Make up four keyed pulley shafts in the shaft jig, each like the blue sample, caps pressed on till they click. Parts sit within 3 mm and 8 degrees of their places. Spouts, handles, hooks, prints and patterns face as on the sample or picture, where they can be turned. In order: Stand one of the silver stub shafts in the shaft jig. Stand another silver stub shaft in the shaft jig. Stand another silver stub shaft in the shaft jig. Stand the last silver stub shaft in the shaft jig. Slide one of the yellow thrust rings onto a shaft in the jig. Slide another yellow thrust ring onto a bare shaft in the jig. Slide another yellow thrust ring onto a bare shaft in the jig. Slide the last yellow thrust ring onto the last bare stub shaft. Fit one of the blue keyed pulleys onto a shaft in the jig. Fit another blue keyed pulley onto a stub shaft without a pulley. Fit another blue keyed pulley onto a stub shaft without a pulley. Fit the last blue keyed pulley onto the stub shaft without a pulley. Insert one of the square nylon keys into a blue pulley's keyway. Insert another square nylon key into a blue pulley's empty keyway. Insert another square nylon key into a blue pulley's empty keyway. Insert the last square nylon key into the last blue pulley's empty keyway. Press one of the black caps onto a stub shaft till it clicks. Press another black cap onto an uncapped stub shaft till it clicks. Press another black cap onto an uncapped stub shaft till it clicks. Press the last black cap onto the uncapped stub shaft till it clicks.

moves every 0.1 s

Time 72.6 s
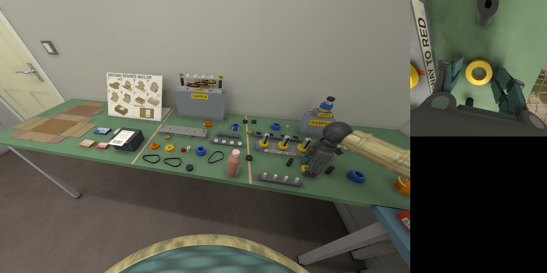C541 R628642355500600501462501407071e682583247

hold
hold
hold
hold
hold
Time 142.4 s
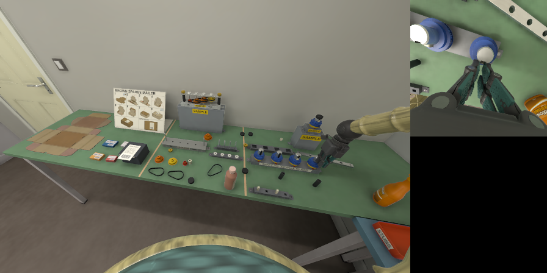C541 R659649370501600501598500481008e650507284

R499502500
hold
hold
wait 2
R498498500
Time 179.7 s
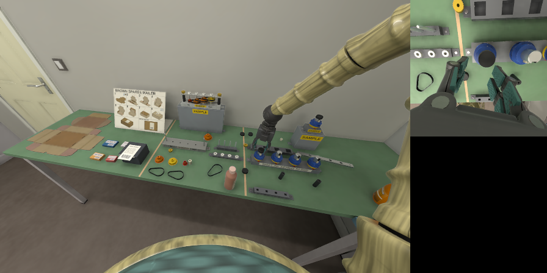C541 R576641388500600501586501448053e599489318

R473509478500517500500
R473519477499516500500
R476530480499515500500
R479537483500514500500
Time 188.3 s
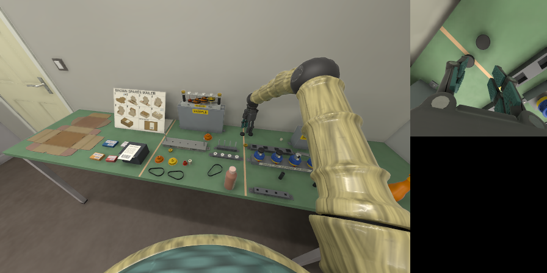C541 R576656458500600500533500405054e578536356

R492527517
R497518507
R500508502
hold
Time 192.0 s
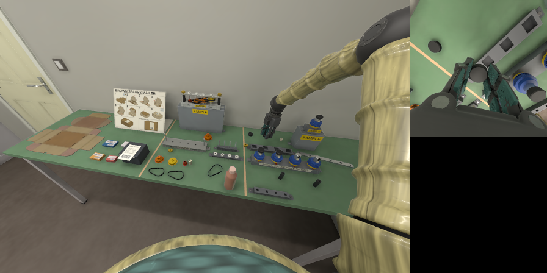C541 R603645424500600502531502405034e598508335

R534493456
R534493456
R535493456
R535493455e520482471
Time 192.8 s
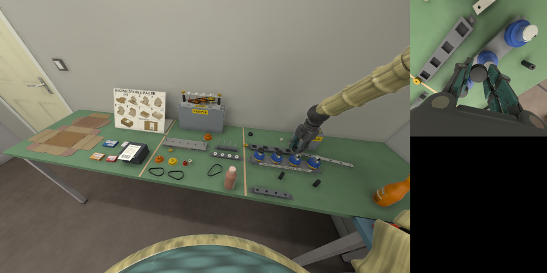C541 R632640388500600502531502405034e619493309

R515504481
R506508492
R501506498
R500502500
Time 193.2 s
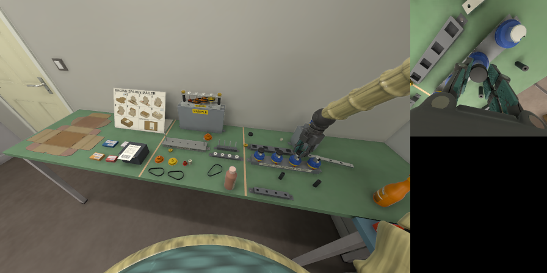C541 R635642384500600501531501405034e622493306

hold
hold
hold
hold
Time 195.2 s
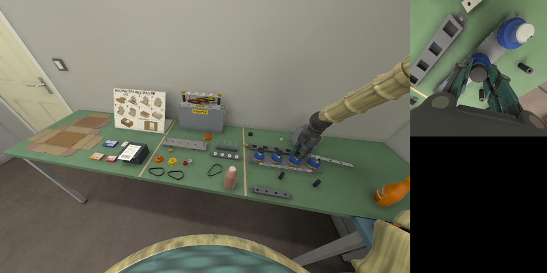C541 R634647385500600501531501405034e622496309

R499509500
R499510500
R499512500
hold
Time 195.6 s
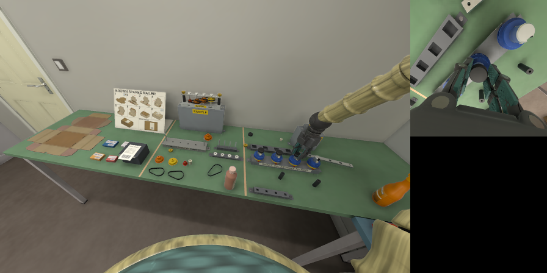C541 R635647385500600501531501405034e622496310

hold
R499506500
R499502500500500500520
R499501500
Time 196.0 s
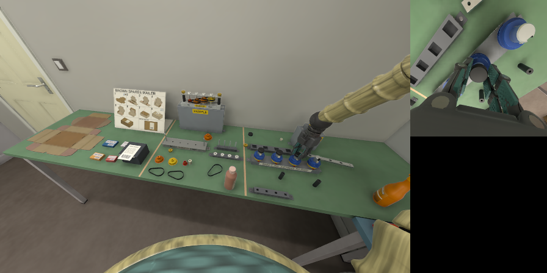C541 R634647385500600501531501405040e622496309

hold
hold
R500497499
R500489499
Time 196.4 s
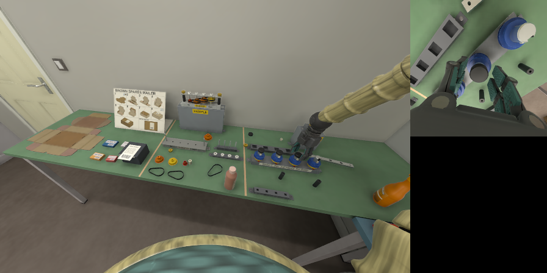C541 R635647384500600501531501405054e622496309

R499482501
R494482509500501500500
R488488518
R481495531499502500500
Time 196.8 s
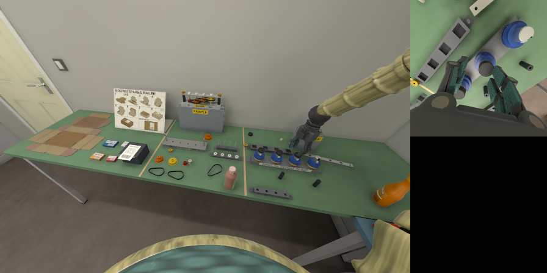C541 R631640390500600501530501405054e620493309

R477500541499503500500
R474503545500503500500
R473504545501503500500
R473505545501503500500e477518532
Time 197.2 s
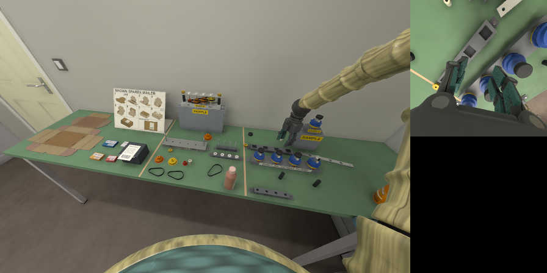C541 R620642409500600501525501403054e611500321

R473506545501503500500e476520532
R473507545501503500500e477522530
R474507545501503500500
R474506545500503500500
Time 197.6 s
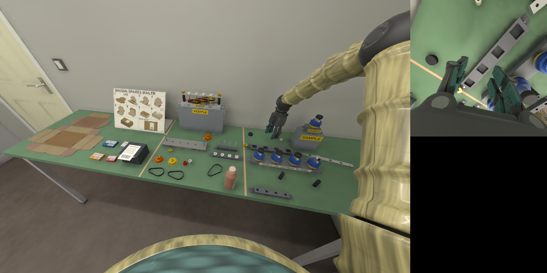C541 R609645430500600501521501402054e601509335

R474507544501503500500
R473509544501503500500
R474512544501503500500
R476518542501502500500
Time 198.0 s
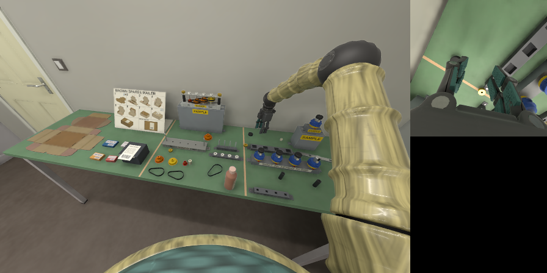C541 R597649449500600500516500401054e591523347

R478525538501502500500
R482530532501502500500
R485531525501502500500
R492525515
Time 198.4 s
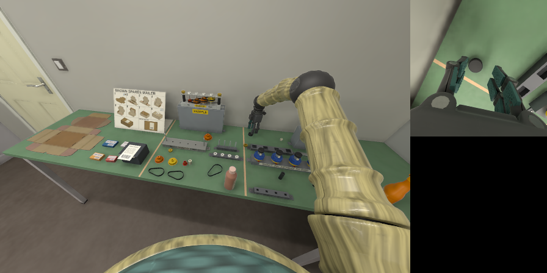C541 R590662461500600500513500401054e583543356

R497517506
R499507501
hold
hold
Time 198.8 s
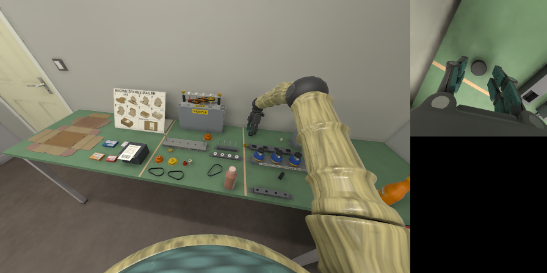C541 R589665463500600501513501401054e582547358

hold
hold
hold
R501499499
hold
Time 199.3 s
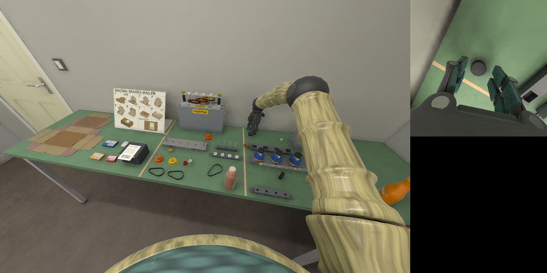C541 R590665462500600501513501401054e582547358

hold
hold
R500507500
R500514500
R500515499
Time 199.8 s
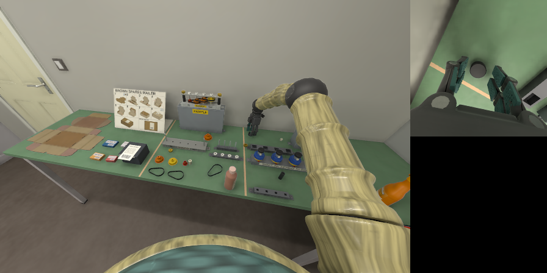C541 R590667463500600501513501401054e582550359

R500510500
R500506499
R499503499
hold
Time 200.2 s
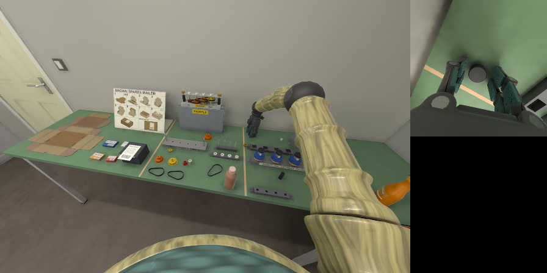C541 R590671462500600501513501401054e582552359

R499500500500500500460
R500499500500500500460
R500499500500500500460
R500499500500500500462
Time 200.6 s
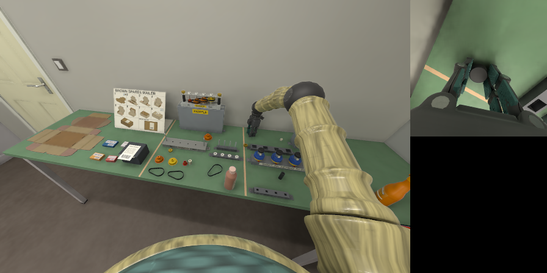C541 R590671462500600501513501401035e582552359

R499498500
R500489499
R503479496
R510469487
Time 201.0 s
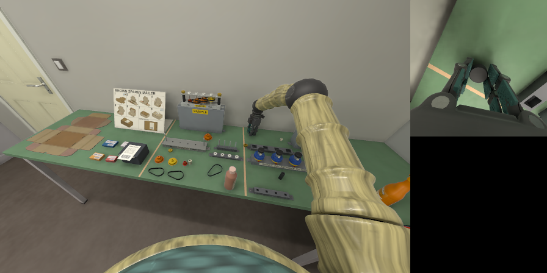C541 R590667462500600501514501401034e583548358

R517463479
R523462472
R527466467
R531473463e521459475
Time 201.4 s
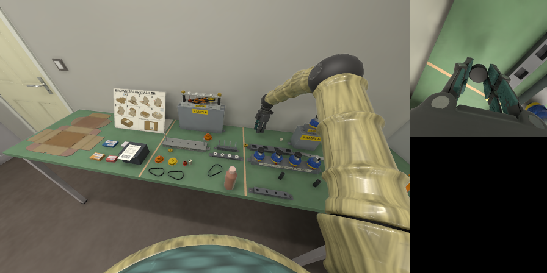C541 R600652451500600502514502401034e591529349

R532481461
R534488459
R535491458
R536493458
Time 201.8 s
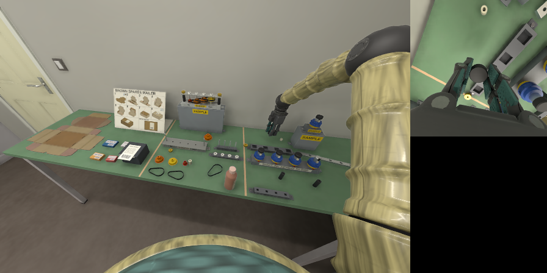C541 R615646433500600502513502401034e602515338

R535493458
R534493458
R535493458
R535493458
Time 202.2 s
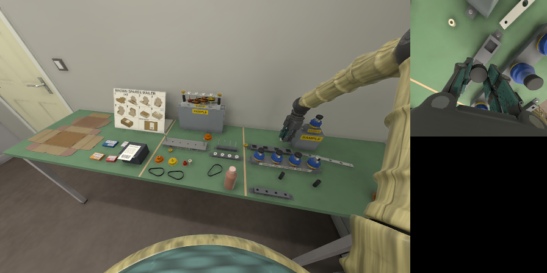C541 R630643415500600501514501401034e613506325

R535494458
R534494458
R534494458
R534494459e519489471
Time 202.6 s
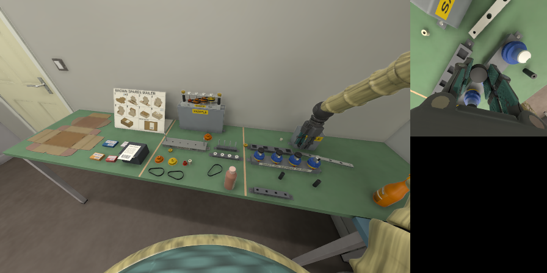C541 R646641396500600501514501401034e624500311

R534496460e517490472
R530498465
R524499471
R514504482
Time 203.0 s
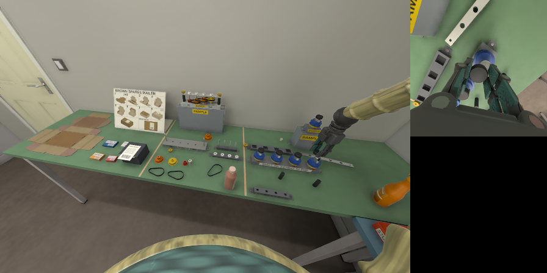C541 R659640381500600501514501401034e632497300

R506507493
R501506498
hold
hold
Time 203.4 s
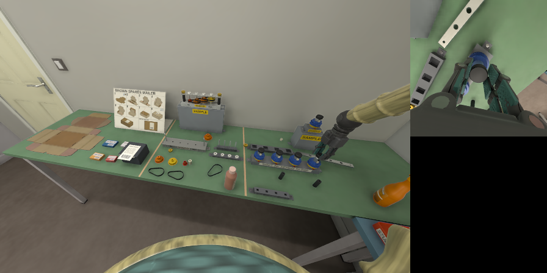C541 R661642379500600501514501401034e633498299

R499499500
hold
hold
R499500500
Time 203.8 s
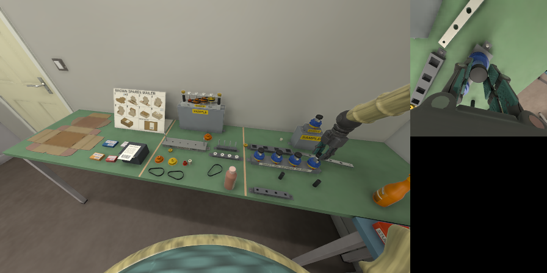C541 R661642379500600501514501401034e633498300

R498500501
R498499501
hold
hold
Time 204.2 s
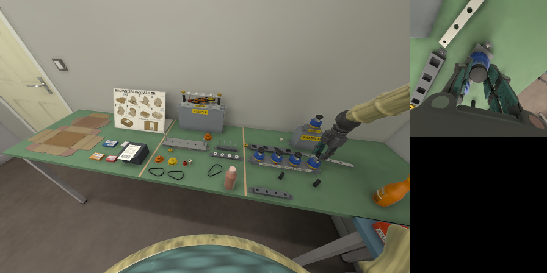C541 R660642379500600501514501401034e633498300

hold
R500501500
R500503500
R500504500
R500504500
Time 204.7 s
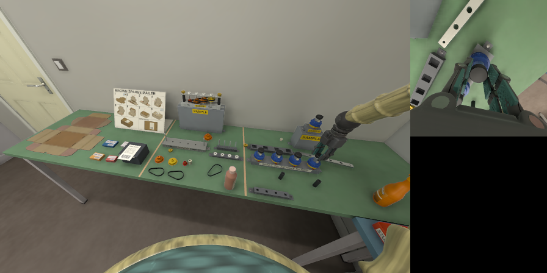C541 R661644379500600501514501401034e633499301

R499505500
R499505500
R499505500
R499504500
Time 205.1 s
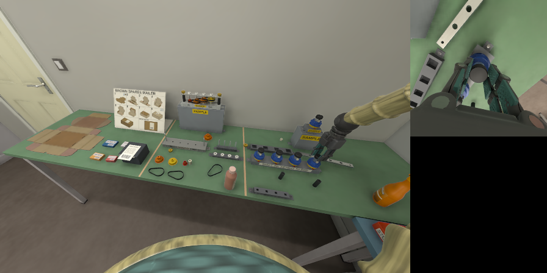C541 R661646379500600501514501401034e634500302

hold
hold
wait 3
R499499499
hold
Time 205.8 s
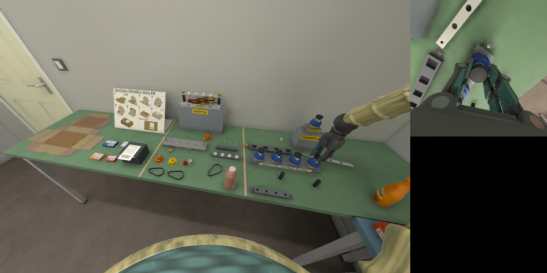C541 R660647379500600501514501401034e633501302

hold
R500503500
R500508500
R500508500
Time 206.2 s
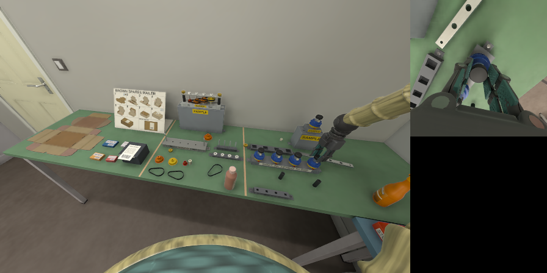C541 R661647380500600501514501401034e634501302

R499509500
hold
hold
R500505499
R500501499500500500519
